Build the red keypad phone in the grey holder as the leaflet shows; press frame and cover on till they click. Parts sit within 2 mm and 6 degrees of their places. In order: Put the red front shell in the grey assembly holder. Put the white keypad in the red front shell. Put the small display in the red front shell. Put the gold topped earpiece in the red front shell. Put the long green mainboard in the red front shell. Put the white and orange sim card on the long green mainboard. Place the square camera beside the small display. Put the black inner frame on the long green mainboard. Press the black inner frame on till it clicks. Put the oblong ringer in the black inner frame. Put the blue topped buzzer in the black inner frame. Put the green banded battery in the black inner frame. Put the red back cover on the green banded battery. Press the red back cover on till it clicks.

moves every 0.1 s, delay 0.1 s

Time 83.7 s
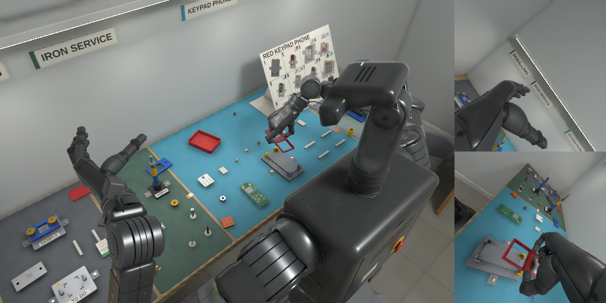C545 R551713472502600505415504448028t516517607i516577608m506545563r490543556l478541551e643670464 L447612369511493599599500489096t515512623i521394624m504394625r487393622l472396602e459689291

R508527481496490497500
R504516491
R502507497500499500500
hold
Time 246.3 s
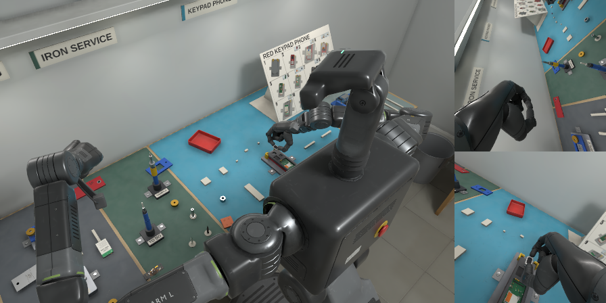C545 R548721471482597483431500572007t517531607i518562608m507544565r490542558l478541552e653679460 L411664391451583527455503410000t517461606i520449607m506456568r490458560l478460555e447646289

R503519495t500501499i500497499r500499502l501499502
R501510499m500500502
R500504499500499500500
hold
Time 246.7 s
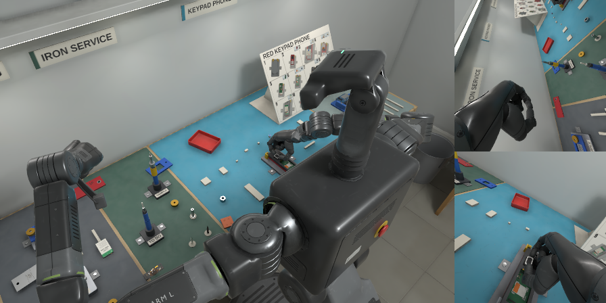C545 R549728468482597483430500572007t518531607i518561608m507544567r490541560l479540554e655681458 L411664391451583527456503410000t517461606i520449607m506456568r490458560l478460555e447646289

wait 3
R500499501
R499500502
hold
R500500501
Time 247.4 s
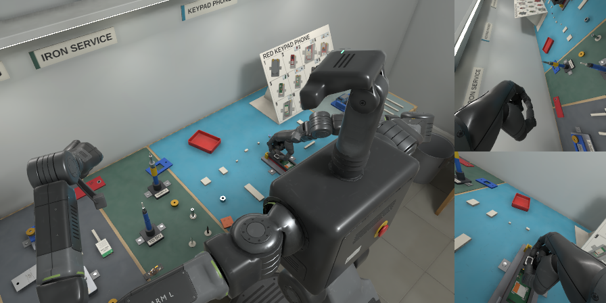C545 R549728469482597483430500571007t518531607i518562608m507544568r490541560l479540554e655681458 L411664391451583527456503410000t517461606i520449607m506456568r490458560l478460555e447646289

hold
hold
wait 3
R500501500499503501500
R501502499498504501500
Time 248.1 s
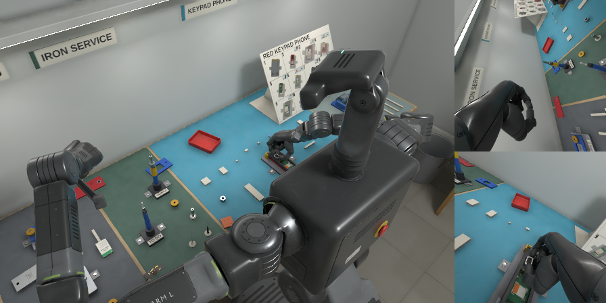C545 R549728469482597483430500571007t518531607i518562608m507544568r490541560l479540554e654681458 L411664391451583527456503410000t517461606i520449607m506456568r490458560l478460555e447646289

R501502498498503501500
R501502499
R500502500
hold
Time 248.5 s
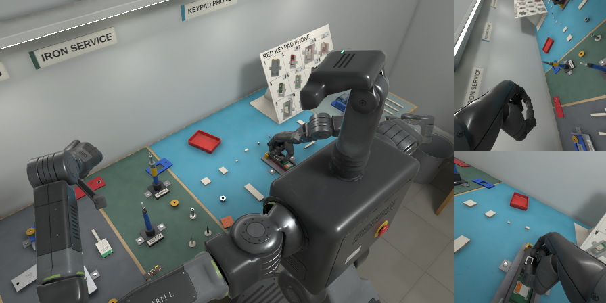C545 R549729468480596481432500574007t518531607i518562608m507544568r490541560l479540554e655681457 L411664391451583527456503410000t517461606i520449607m506456568r490458560l478460555e447646289

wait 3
Rt500501499i500499499
Rt500499500i500499500
Ri500501500
Rt500498500i500502500
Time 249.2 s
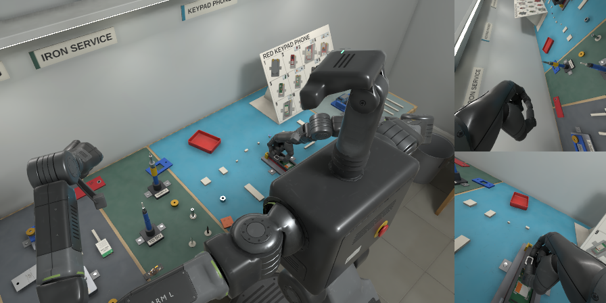C545 R549729468480596481432500574007t518530606i518561608m507544568r490541560l479540554e655681457 L411664391451583527456503410000t517461606i520449607m506456568r490458560l478460555e447646289

Rt500497500i500505500m500500501r500500501l500500501
Rt500499500i500503500m500500504r500499503l500499502
Rm500500505r500499505l500499504
Rm500500504
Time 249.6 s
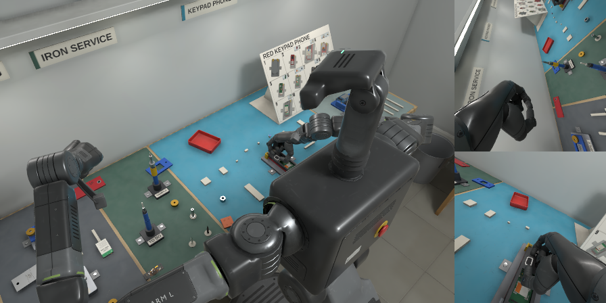C545 R549729468480596481432500574012t518528606i518565608m507544570r490541562l478540556e655681457 L411664391451583527456503410000t517461606i520449607m506456568r490458560l478460555e447646289

R501495501m500500503
R502485502r500500502l501500501
R505476505l501500501
R508472508
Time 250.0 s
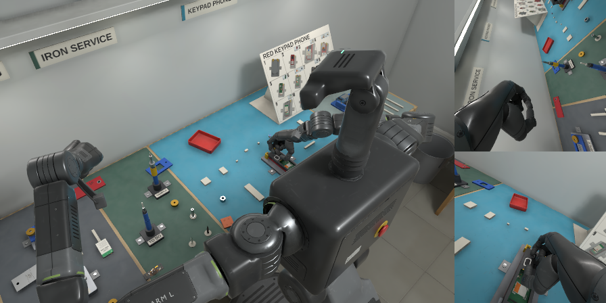C545 R550726468480596481432500574011t518528606i518565608m507544574r490540566l479539559e655680457 L411664391451583527456503410000t517461606i520449607m506456568r490458560l478460555e447646289

R508478508
R504488504
hold
R500499501
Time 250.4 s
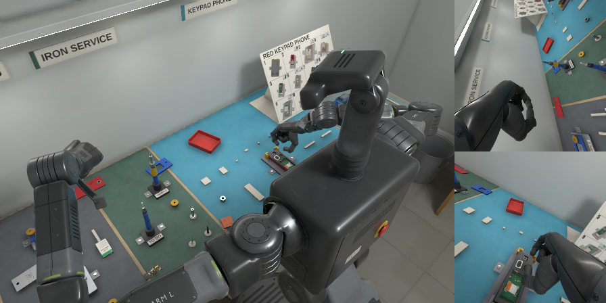C545 R552719470480596481432500574011t518529606i518565608m507544574r490540566l479539559e658673459 L411664391451583527456503410000t517461606i520449607m506456568r490458560l478460555e447646289

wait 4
Rt503501501i499503502m499500501
R500500500t525514502i498520508m499499515r500499505l500500501
Rt542532495i501546508m497529546r499509534l500499513
Rt542548481i504561494m498581543r494551553l493520540
